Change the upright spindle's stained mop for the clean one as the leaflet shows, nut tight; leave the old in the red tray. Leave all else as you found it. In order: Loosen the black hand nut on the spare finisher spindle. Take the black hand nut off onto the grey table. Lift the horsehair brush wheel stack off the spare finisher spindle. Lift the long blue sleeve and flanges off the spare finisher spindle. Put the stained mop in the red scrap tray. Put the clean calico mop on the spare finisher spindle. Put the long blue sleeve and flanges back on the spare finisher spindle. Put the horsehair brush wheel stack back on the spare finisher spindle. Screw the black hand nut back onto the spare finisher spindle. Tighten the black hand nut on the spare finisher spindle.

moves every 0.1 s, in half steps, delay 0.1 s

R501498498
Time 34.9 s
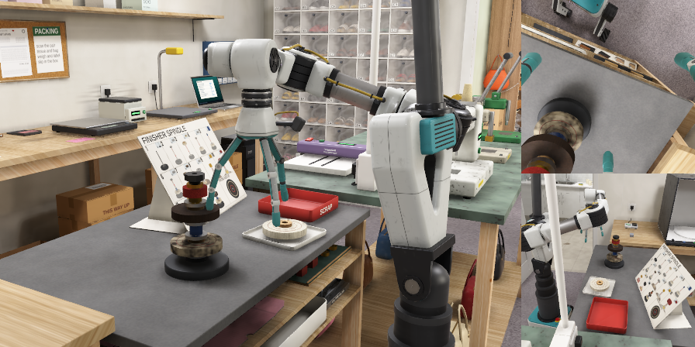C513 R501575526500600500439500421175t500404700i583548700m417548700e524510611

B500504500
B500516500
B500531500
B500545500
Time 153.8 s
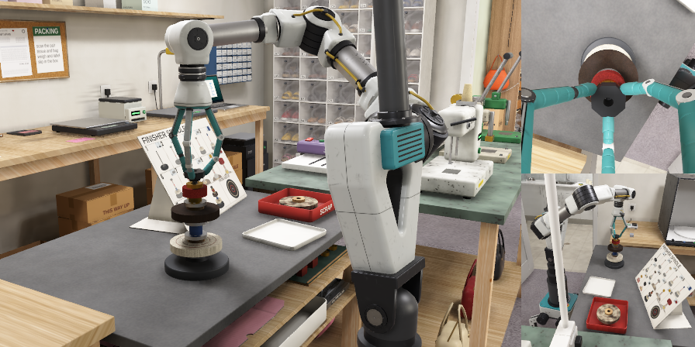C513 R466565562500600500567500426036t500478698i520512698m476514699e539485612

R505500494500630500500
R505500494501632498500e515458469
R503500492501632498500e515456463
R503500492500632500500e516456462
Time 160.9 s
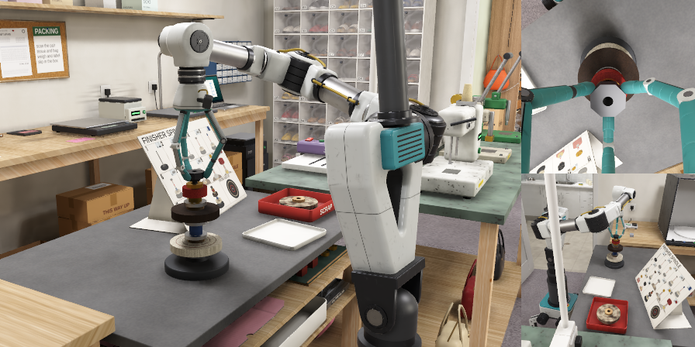C513 R465566561501600500402501521037t500475698i522512698m478513698e528512621

R500496497499634502500
R501496498499634502500
R501498498500632500500
R501498498500632500500e514470495
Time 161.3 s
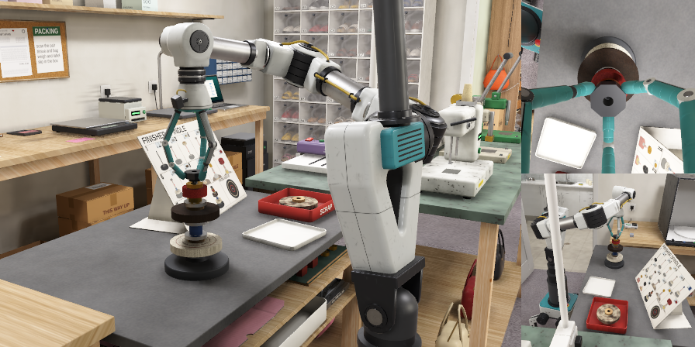C513 R465566561500600500446500584037t500475698i522512698m478513698e530507620

R501496496500632500500
R502496497502634501500m517488494
R502496497500634500500
R502496497500634500500
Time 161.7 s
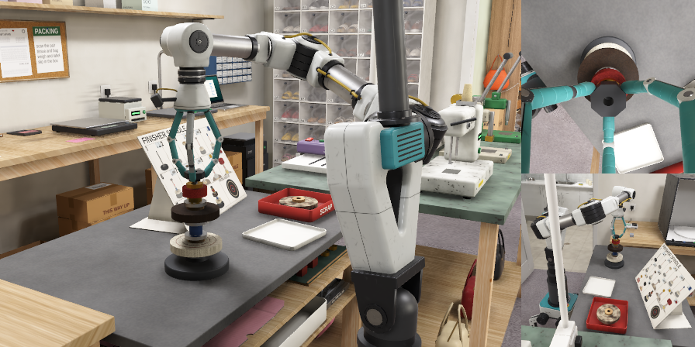C513 R465566561500600500521500598037t500475698i522512698m479513698e532502619

R502496497500632500500i481492494m516487494e514468491
R502496497500632500500
R502496497500632500500e509478492
R501496496500634500500
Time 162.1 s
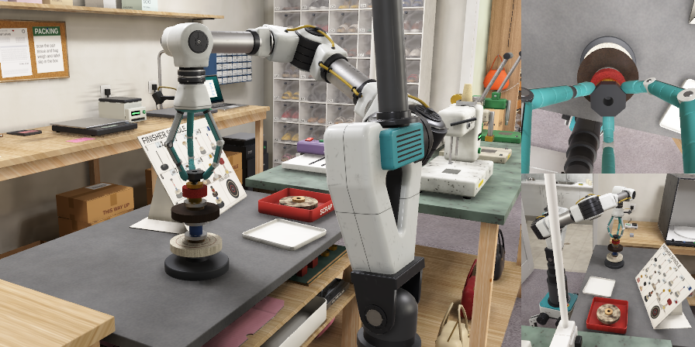C513 R465566562500600500584500554037t500475698i522512698m478513698e534496617

R501498496500634500500
R502496494500634500500
R502496494500632500500e515462483
R502496494500632500500
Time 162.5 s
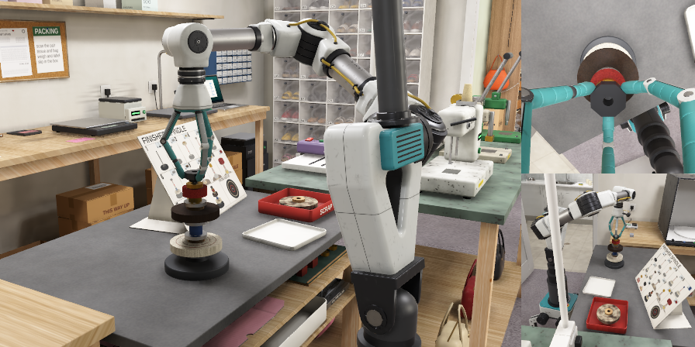C513 R465566562500600500598500478037t500475698i522512698m478513698e536492615

R502496494500632500500
R502498494500634500500
R501496496500634500500
R499496494500634500500e515460473
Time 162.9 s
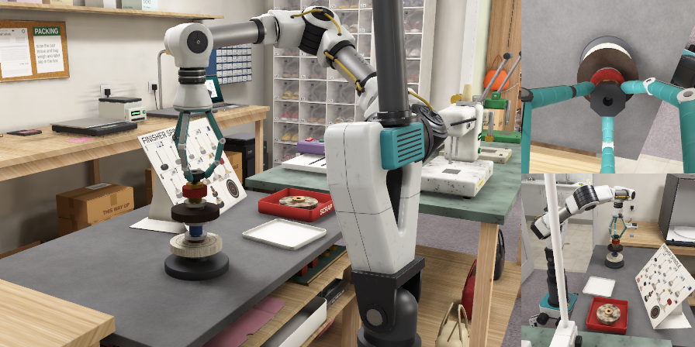C513 R466566562500600500553500415037t500475698i521512698m478512698e539485612

R499496494500632500500
R499496494500632500500
R499496494500632500500
R499496494500634500500
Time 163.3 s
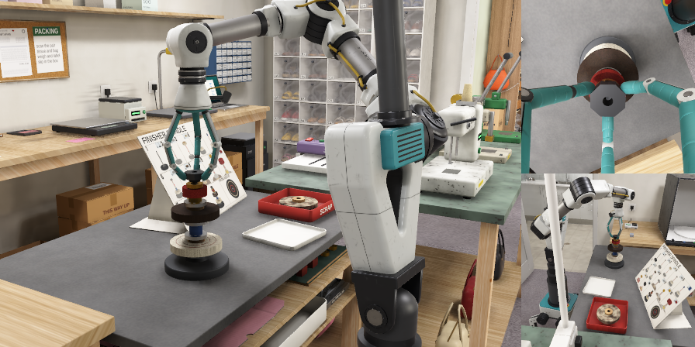C513 R466566561500600500478500402037t500475698i521512698m478512698e541478606

R501496496502634501500e515456459
R500496497502626501500
R500496497500588500500
R500496497500548500500
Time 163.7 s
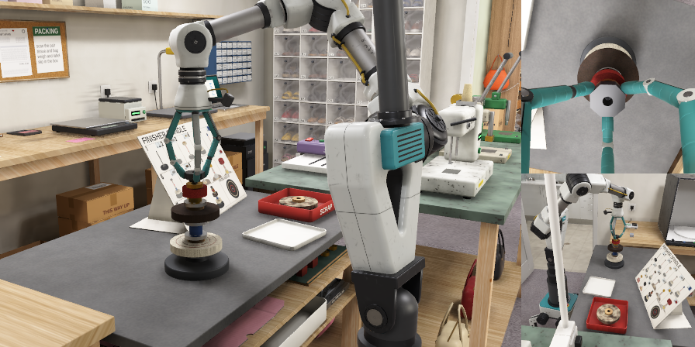C513 R466566561500600500419500441037t500475698i521512698m478512698e543471599

hold
hold
hold
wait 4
R500494497
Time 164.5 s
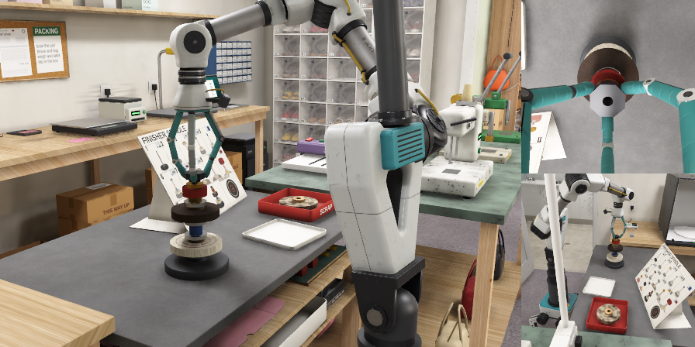C513 R466566561500600500415500447037t500475698i521512698m478512698e543470599

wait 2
Rt500507498i490496497m509494497
R500494497500498500500t500501500i499500500m500500501
Rt500499500i501500500m499500500
R500496497500496500500t500499500i501501500m499501500
R500498497500494500500t500498500i501501500m498501500
R500500497500484500500t500498500i502501500m498501500
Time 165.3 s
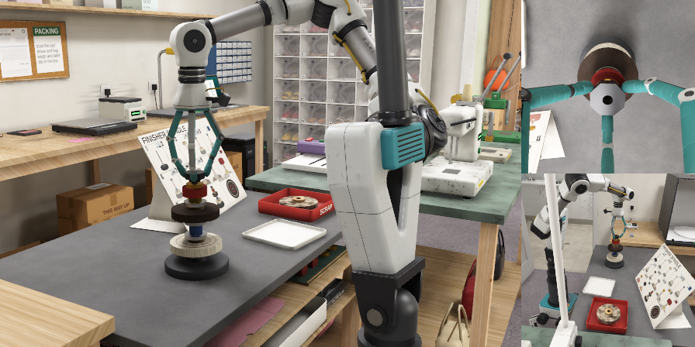C513 R465566561500600500416500446042t500472699i523513699m476513699e543470599

R501498498500448500500t500497500i502502500m498501500
R502498497500406500500i502501500
R501498498500376500500t500499500i502501500m499501500
R500498497500366500500t500499500i502501500m498502500e485544541
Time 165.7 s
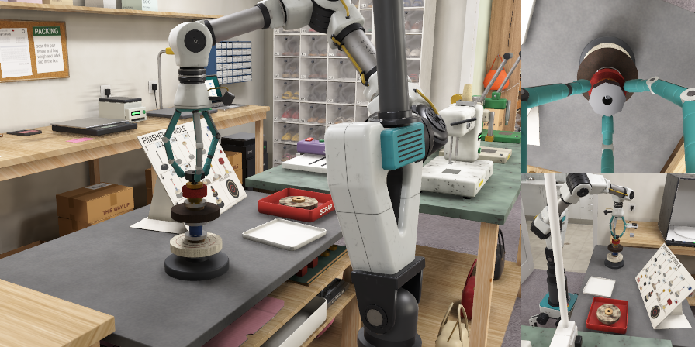C513 R466566561500600499448499415047t500469699i526515699m474514699e542475604

R500498497502362501500i502501500
R501498496502360501500
R502498497503360500500t500499501m499501501
R500500497501360498500i501501501
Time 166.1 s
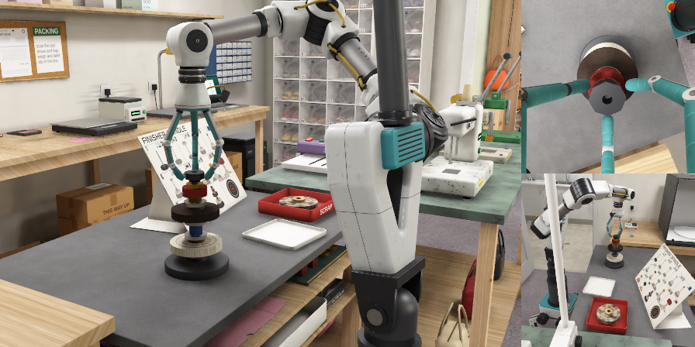C513 R466566561500600500528500404051t500468699i527516699m472516699e539482610

R500498497500360500500e485544527
R500498497500360500500
R501498498502360501500
R500498497502360501500
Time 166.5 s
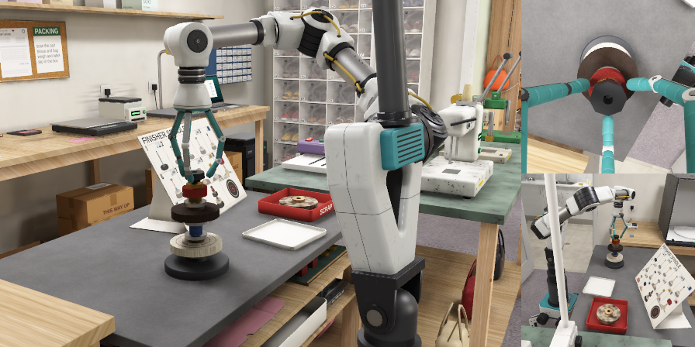C513 R466566561500600500590500456053t500467700i529517700m471516700e537490614

R500498497500360500500e486540519
R500498497500360500500
R502498497500360500500
R501498496500360500500
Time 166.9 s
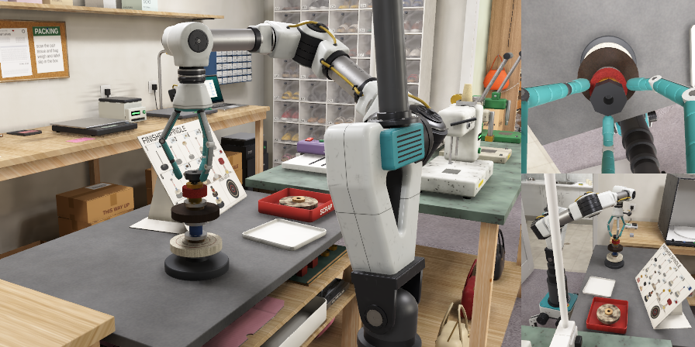C513 R465566561500600500593500536053t500467700i528517700m471516700e534496617

R501498498502360501500e488536513
R500500497500360500500
R501498496500360500500
R501498496500360500500
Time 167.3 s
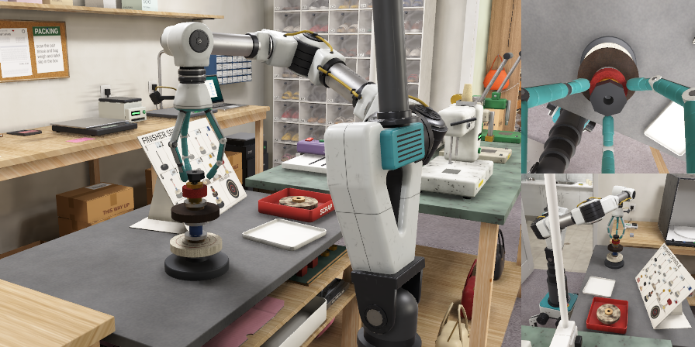C513 R465566561500600500536500593053t500467700i528517700m471517700e532503619

R500498497502360501500e488530506
R501500498502360501500
R502498497500360500500
R501498496501360498500
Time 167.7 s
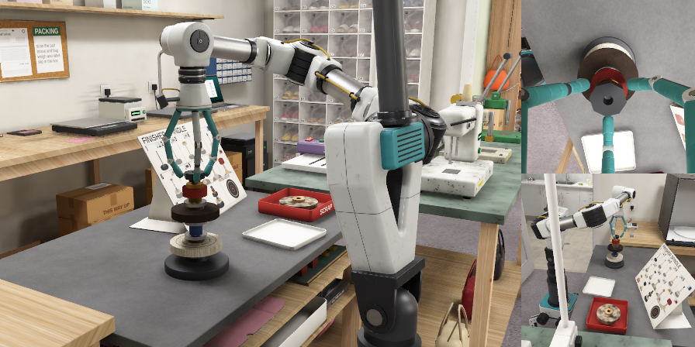C513 R466566561500600500455500589053t500467700i528517700m471517700e530508621

R500498497500360500500e491528506
R500498497500360500500
R501498496500360500500
R500498497500360500500
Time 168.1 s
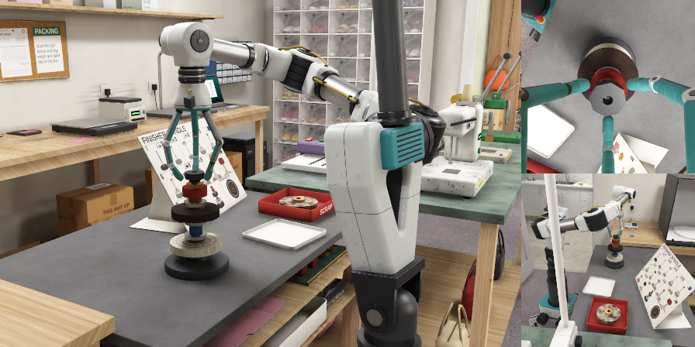C513 R466566561500600499404500527053t500467700i528517700m471516700e528513621

R500498497502366501500e492520501
R501498496502374501500e489530502
R502498497502404501500e484542501
R501500496501444498500
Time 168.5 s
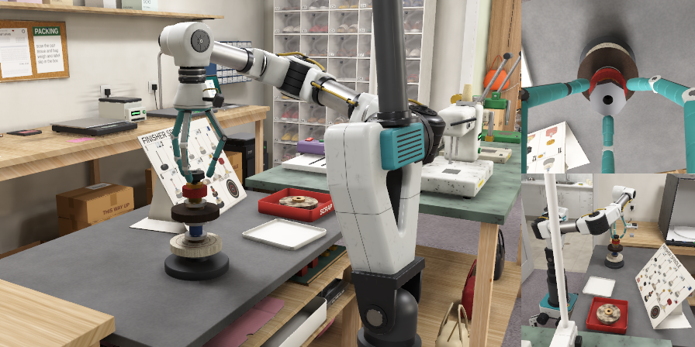C513 R465566561500600500410500456053t500467700i528517700m471516700e526518621

R500500497
hold
hold
hold
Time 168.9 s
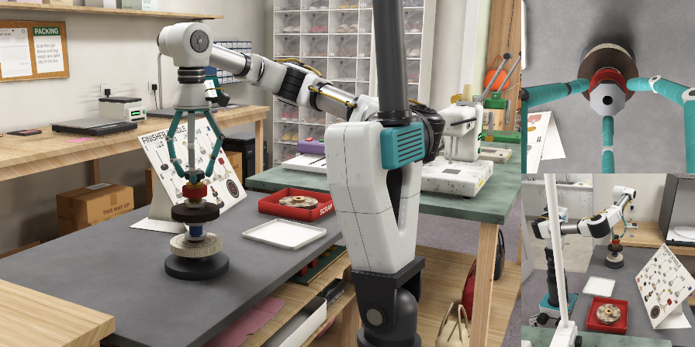C513 R465566561501600500415500447053t500467700i528517700m471516700e525520621

hold
hold
hold
R501500496
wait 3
Rt500504500i496498500m503498500
Rt500510500i492495500m508495500
Rt500502499i497498499m503498499
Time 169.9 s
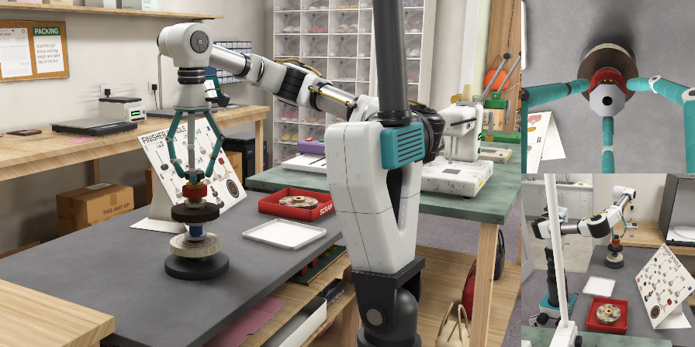C513 R465566561501600500415500447048t500470700i526515700m473515700e525520621

R501498498499508502500t500507498i491494497m510495497
R500498497499544502500t500513496i485491495m516491495e516472505
R500498497500584500500t500517495i480489493m521488493
R500496497502616501500i480491494m519488494
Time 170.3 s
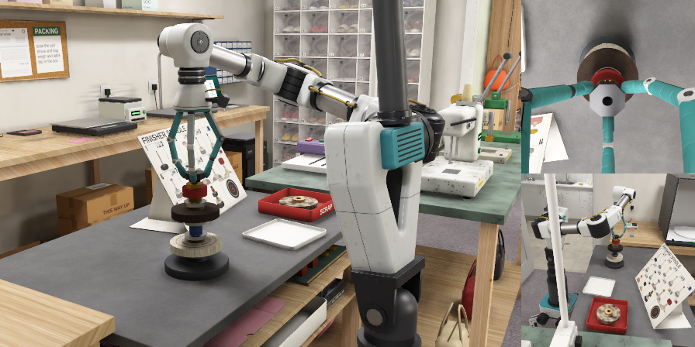C513 R465566561500600500409500459037t500474699i522511699m479514699e526517621

R501498496500628500500t500515496i479491494m518487494e513476502
R500496497500632500500i479492494
R500496497500632500500
R500496497500632500500
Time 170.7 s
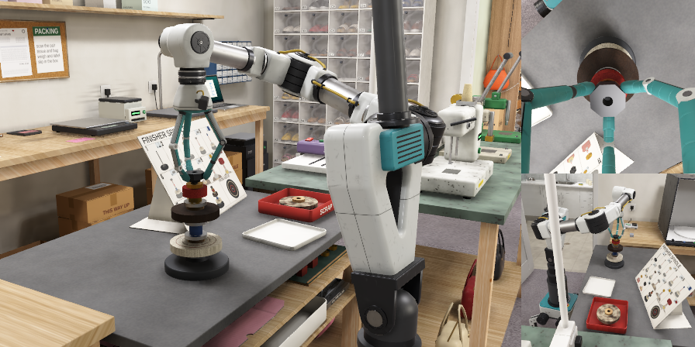C513 R465566561500600500405500532037t500475698i522511699m479513699e528513621

R501498498500632500500e516474502
R501498498500632500500
R502498497500634500500
R502498497500634500500
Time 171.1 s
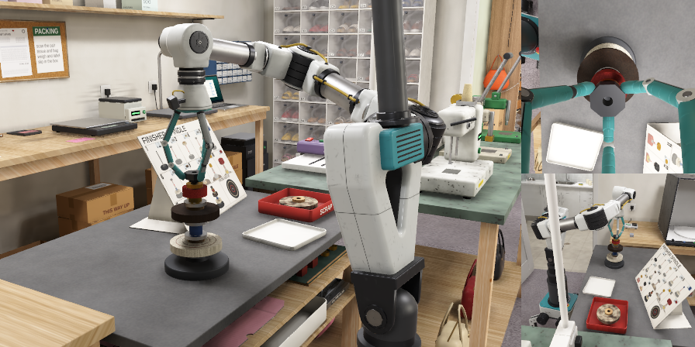C513 R465566561500600500455500589037t500475698i521512699m478513699e530508620

R501498498500634500500t500514496m518486493e516474499
R502496497500632500500
R502496497500632500500
R502496497500632500500i479492493
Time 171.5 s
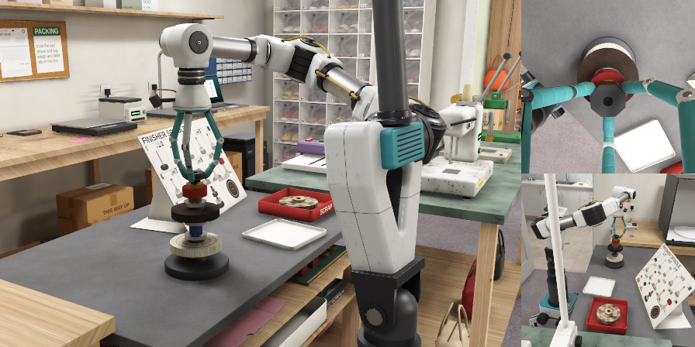C513 R465567561500600500532500595037t500475698i522512699m478513699e532503619

R501498496500632500500e513470492
R501498496500632500500
R502496494500634500500
R502496494500634500500
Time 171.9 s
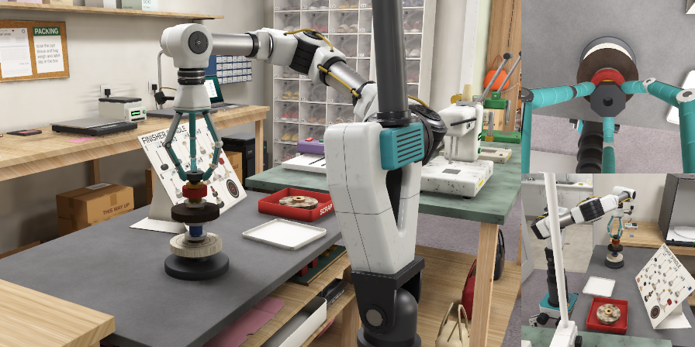C513 R465567562500600500589500545037t500475698i521512699m478513699e534498618

R502496494500632500500
R502498494500632500500
R500496493500632503500
R499496494502632501500i478493493m518486493
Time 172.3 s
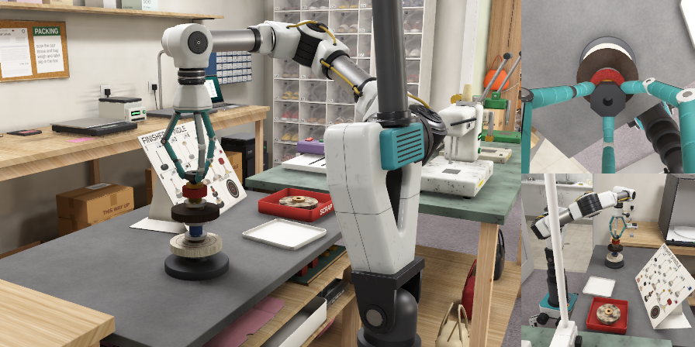C513 R465567562500600500595499468037t500475698i521512699m478513699e536492616

R499496494500632500500
R499498494500634500500
R499498494499634502500
R499496494502632501500e517460477
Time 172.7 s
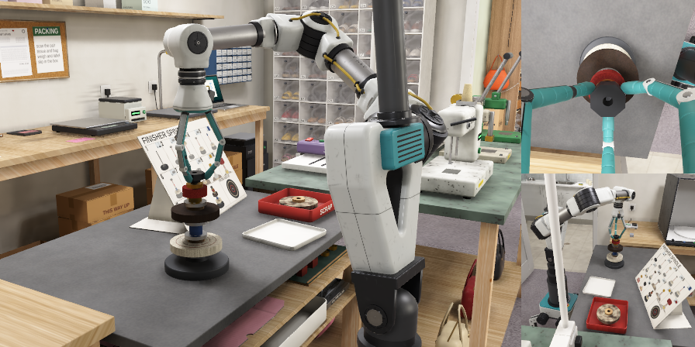C513 R466567562500600500544500410037t500475698i521512699m478513699e538487613

R499496494500632500500
R498496496500632500500
R498496496499634502500
R498496496502632501500e519448457
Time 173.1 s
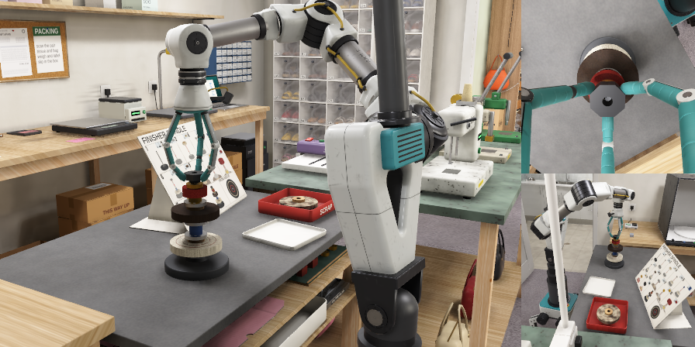C513 R466567561500600500468500405037t500475698i521512699m478512699e540480608

R498496496502626501500
R498496496500590500500
Ri480493494m520487493
R498496499
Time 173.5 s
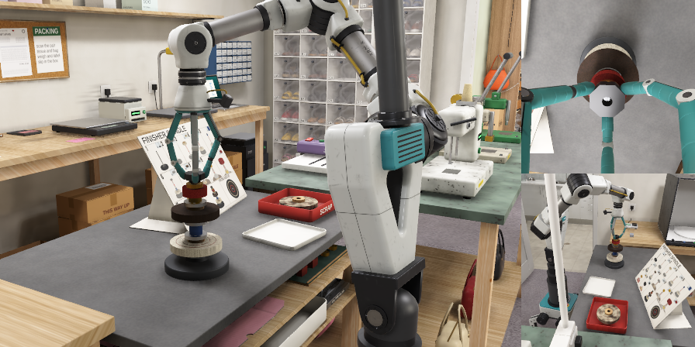C513 R466567561500600500417500444037t500475698i520512698m477512699e542473602

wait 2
Rt500511497i485494495m516491495
Rt500504500i495498499m505497499
R498496499502498501500t500499500i501500500m499500500
R500498497502496501500t500499500i501501500m499501500
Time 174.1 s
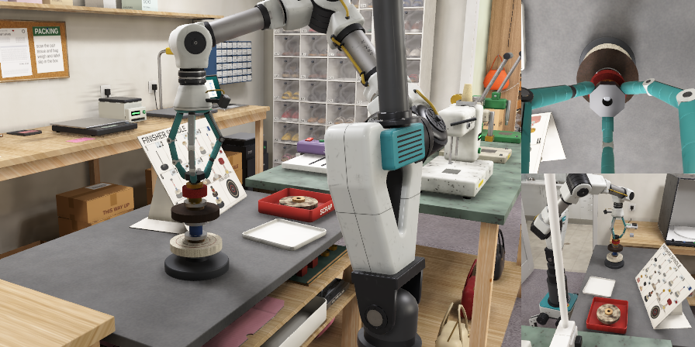C513 R465567561500600500415500447039t500473699i522512699m477513699e543473602

R500498497500494500500t500499500i501501500m498501500
R500498497500484500500t500498500i501502500m498501500
R500498497500446500500t500497500i503502500m497502500
R501498498500406500500t500497499i502502500e490530530
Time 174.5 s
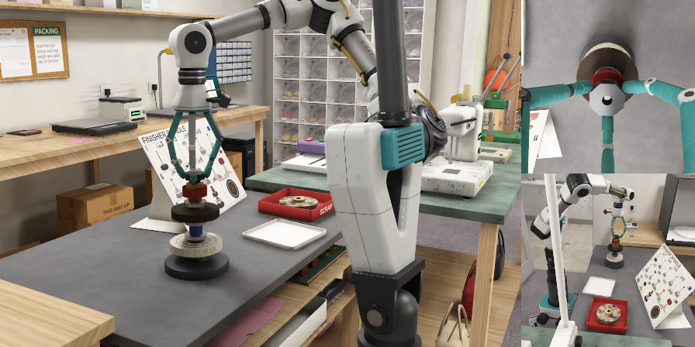C513 R465567561500600500422500438045t500470699i524514699m474514699e542474603

R501498498501376498500
R501498498503364500500t500499500i502501500m499501500
R501498496502360501500i503501500m499501500
R501498496500360500500t500499501
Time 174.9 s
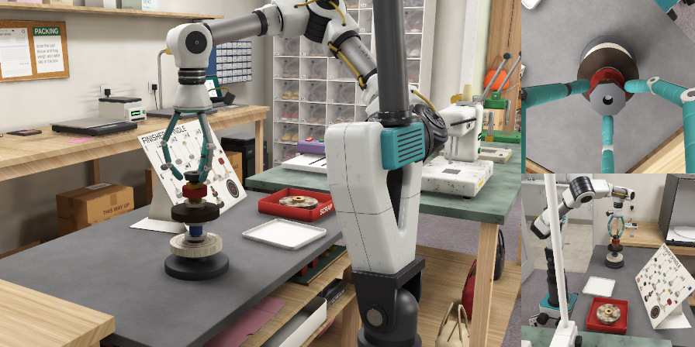C513 R465567561500600500486500401050t500468699i526516699m473516699e540481609

R500498497500360500500
R500498497500360500500e484546528
R500500497502360501500
R502498497502360501500
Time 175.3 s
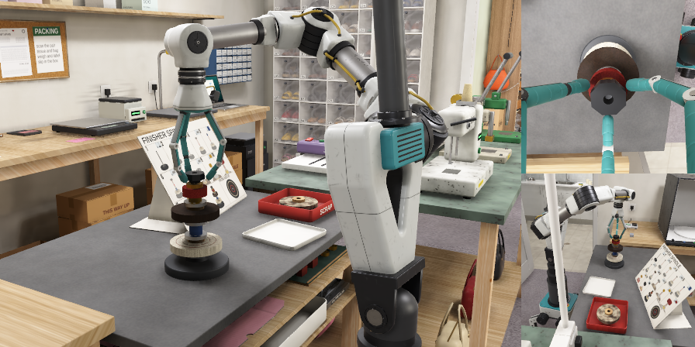C513 R465567561500600499564500423052t500467699i528516699m472516699e537489614

R501498496502360501500e486540519
R500498497501360498500
R500498497501360498500
R500498497500360500500
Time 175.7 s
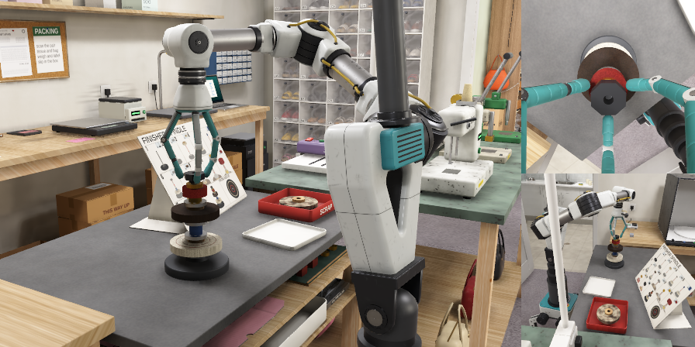C513 R465567561500600500600500496052t500467699i528516699m472516699e535495617

R502498497500360500500e491534516
R502498497502360501500
R501498496502360501500
R501500496500360500500
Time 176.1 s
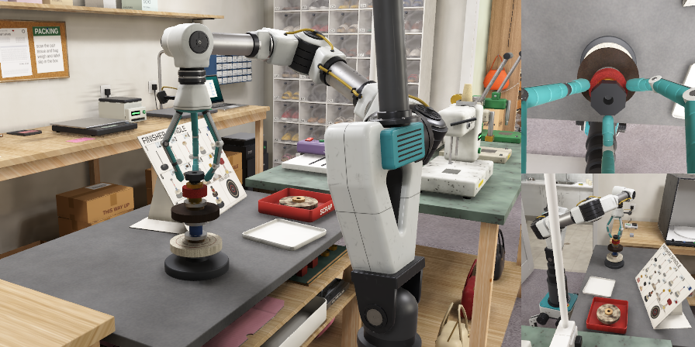C513 R466566561500600500571500571052t500467699i528516699m472516699e532501619

R498500499500360500500
R500498497500360500500e491530508
R501498498502360501500
R501498496502360501500
